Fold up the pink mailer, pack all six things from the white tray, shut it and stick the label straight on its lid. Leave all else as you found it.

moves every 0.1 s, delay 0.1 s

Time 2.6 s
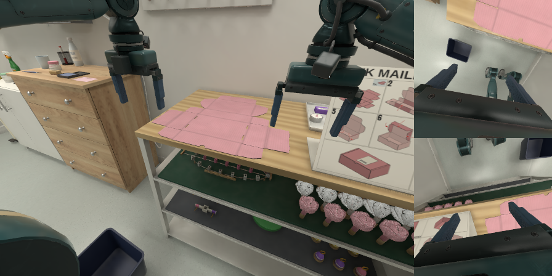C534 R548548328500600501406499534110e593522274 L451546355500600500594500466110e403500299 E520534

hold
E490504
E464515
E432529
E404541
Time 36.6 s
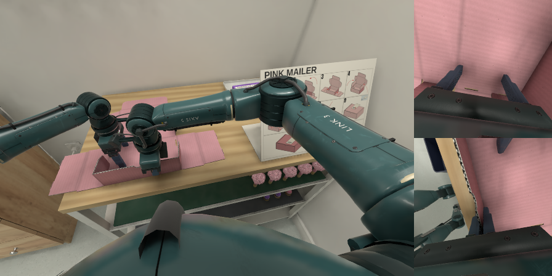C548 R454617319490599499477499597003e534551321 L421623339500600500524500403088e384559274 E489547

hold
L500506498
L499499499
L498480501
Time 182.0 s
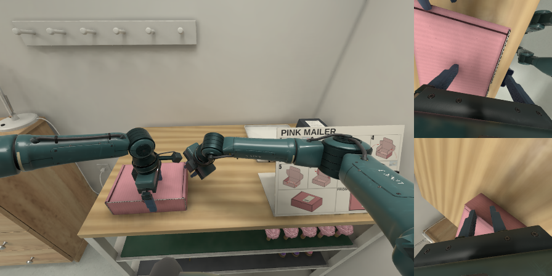C536 R469622354458585531563552443031e565567322 L447623327500600501515501401105e393545279 E484536

E360447
E377453
E406465
E443478
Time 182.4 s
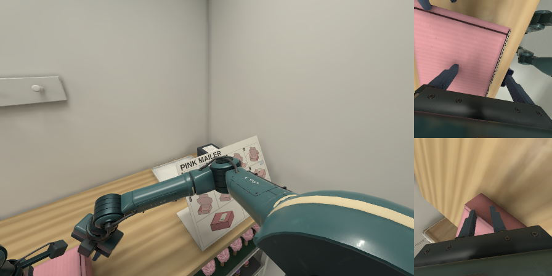C524 R405627318448585503584552486031e503572343 L401628283499600501566501425105e382550214 E451523

hold
hold
hold
hold
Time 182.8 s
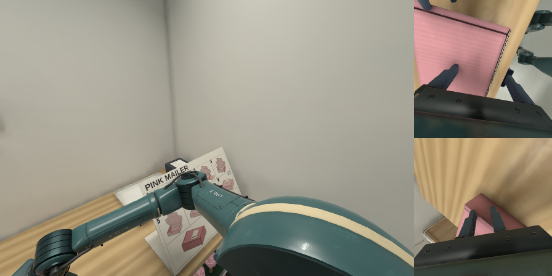C521 R393629305448585496585552498031e487574343 L394629269499600501576501435105e385551198 E443520

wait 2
R503502498 L502493497
R503490498 L502481497e500488498
R501478498 L500471500e500483497
R504470500e500482505 L499471496e500484493
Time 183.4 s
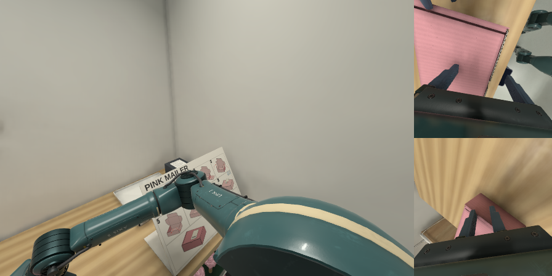C521 R394627304450587495587550498030e487572343 L395626268500600499576499435105e385549197 E443520

R528474505499496498500 L492477475e497486474
R552480512498492496500 L484484452
R564483516498490496500 L481488440
R565482517498489496500 L481488439
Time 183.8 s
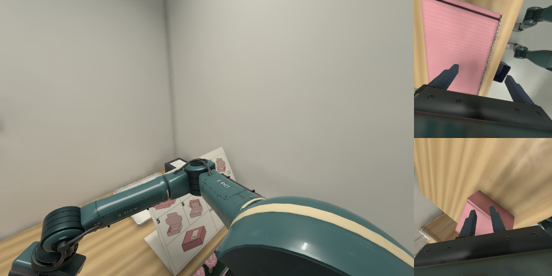C521 R401617305452588493588548501030e496566349 L393617261501600499576499435105e384543185 E443520

R565482520498489496500 L480488439e509495437
R564482522499489496500 L480488439e514496439
R564482523499489497500 L481488439e519499440
R565482523500488497500 L480489438
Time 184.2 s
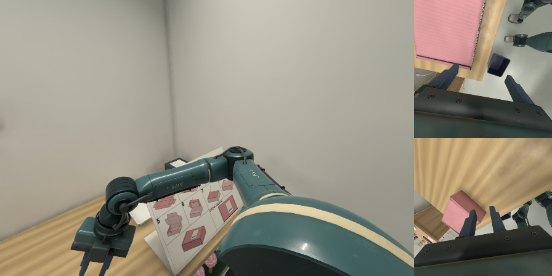C521 R431609314459590484589543516030e522560355 L383611233501600499576499435105e387541159 E443520

R564481523501488496500 L480489439
R565480522502487496500 L480488438
R565480520502487496500 L480488438
R565479519503487496500 L480488438
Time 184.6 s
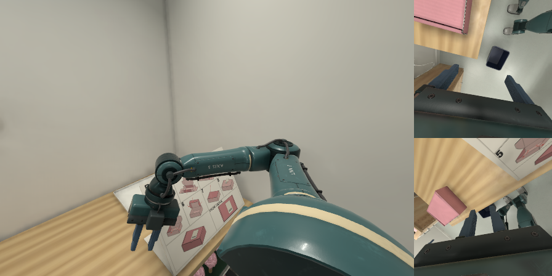C521 R458601324466592479587539531030e551553350 L375606207502600499576498435105e398544136 E443520

R566478516504487495500 L479488438
R566478513505487495500e549494464 L480488439
R567477510506488495500 L480488439
R568476507506488495500 L480488439
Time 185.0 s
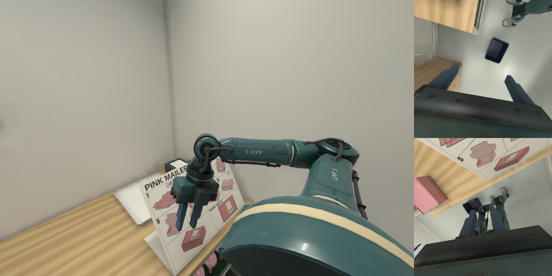C521 R482593330474594479582533546030e573548337 L368601184502600499576498435105e412549122 E443520

R567475502506488495500 L479488439
R567474498506488495500 L479488438500500501500
R566475494506489495500e530496444 L480488439
R563476492506490494500e526488441 L481489442
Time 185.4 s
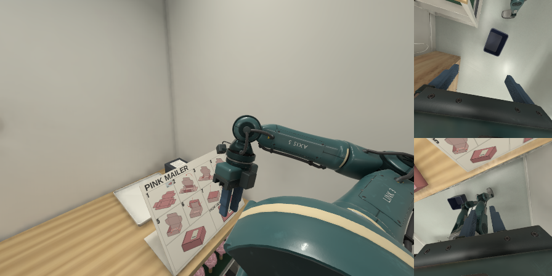C521 R510583332483597484575523562030e590548317 L360596159502600500576498435105e420552115 E443520

R540485493504493496500e514488460 L488493464
R515494497e505494484 L495498486
R502500501e500499500 Le499502501
L499500501
